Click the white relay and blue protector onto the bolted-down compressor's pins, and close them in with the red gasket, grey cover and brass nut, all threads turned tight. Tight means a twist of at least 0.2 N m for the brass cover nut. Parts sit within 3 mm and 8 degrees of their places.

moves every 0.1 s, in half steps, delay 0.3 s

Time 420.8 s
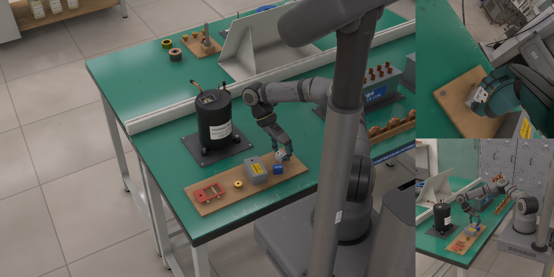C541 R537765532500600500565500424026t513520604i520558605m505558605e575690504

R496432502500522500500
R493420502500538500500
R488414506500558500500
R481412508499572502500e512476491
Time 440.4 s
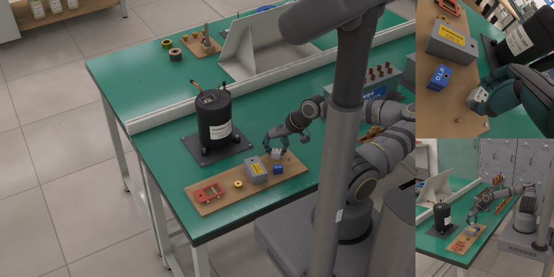C541 R534765535500600500405500530025t513520605i520558605m505558605e615695480

R499478502
R499454502500504500500
R493426502500512500500
R488408503500524500500e497438490
R474392507499536502500e489418491
R461388510499548502500e474400495
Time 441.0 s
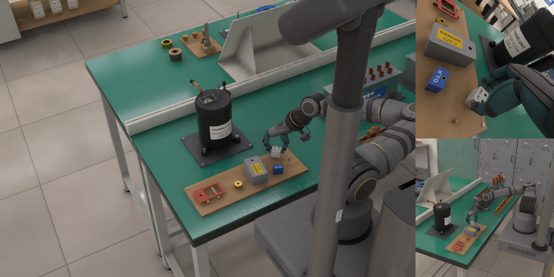C541 R534762535500600500405500530025t513520605i520558605m505558605e616694479

R447392512500554500500e453388501
R435398515500558500500e434386507
R422406518500560500500e416392513
R413414523499560502500
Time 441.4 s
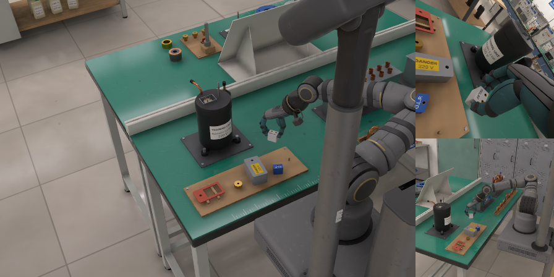C541 R530744536500600500413500549025t513520605i520558605m505558605e614680478

R401424529499554502500
R390430533502546501500
R378440539502530501500e383482548
R371450544502516501500e387508556
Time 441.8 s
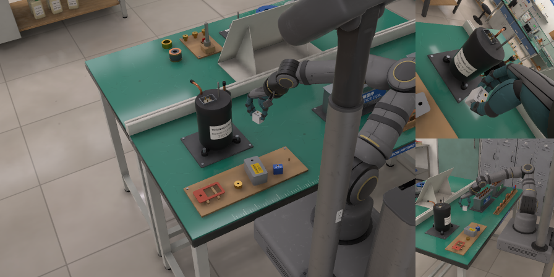C541 R518727539501600499435501576025t513520605i520558605m505558605e600661480

R378468549t501512497i499495499m500495499e392528557
R392484550e401536549
R419498545
R445508541
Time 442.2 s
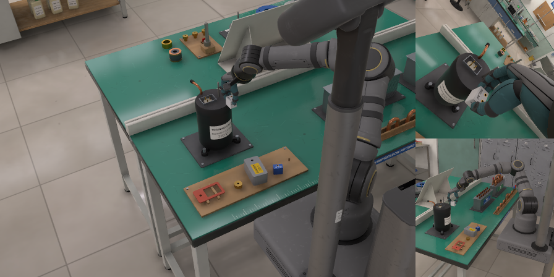C541 R496716545500600499453501588025t513520605i520558605m505558605e580656487

R473510527
hold
R499502504
hold
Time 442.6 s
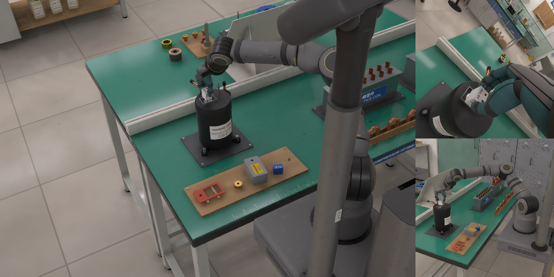C541 R480714553500600499454501589025t513521604i520558605m505558606e564662494

hold
R503502500501500498500t500510497
R504504498502500497500t500509498
R503504500i499496499m500496498
R501506498t500508499m500496499
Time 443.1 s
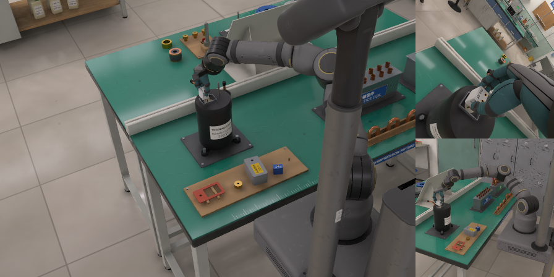C541 R478715555500600500454500589025t513521604i520558605m505558606e562663495

R500506500501500498500
R500508500
R502506501i500497500
R503506500t501508498
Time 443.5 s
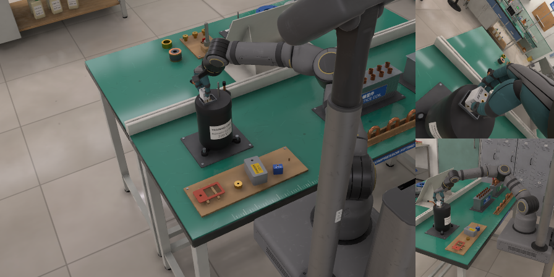C541 R479715554501600501454500589026t512520604i520558605m505558605e562663495

R503506500
R502506501
R502506501
R500506500
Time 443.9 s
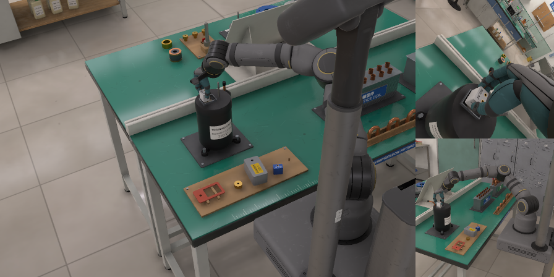C541 R479717554502600501454500589026t512520605i520559605m505558606e562663495

hold
hold
hold
Rt501514496i499493498m500493497
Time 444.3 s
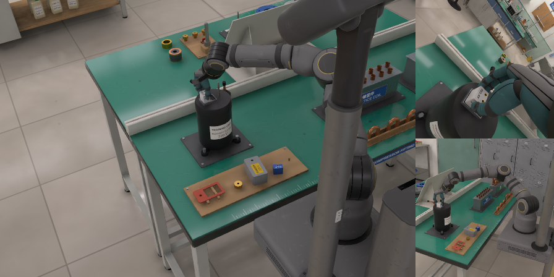C541 R479718554502600501454500589026t512520604i520559606m505558606e562663495

R502504501t502524492i499488496m499488495
R502508501t503529489i498485495m499486494
R502512501
R502514501i498486496
R502518501
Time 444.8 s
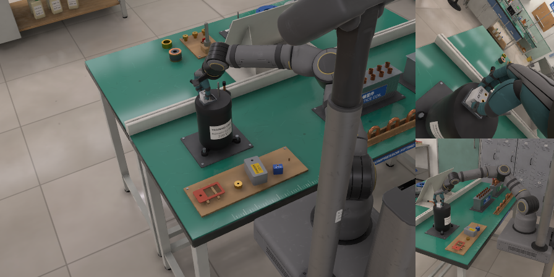C541 R479718554502600501454500589024t512521604i520558605m506558605e562663495

R502522501
R502526501
R500530503
R502532504
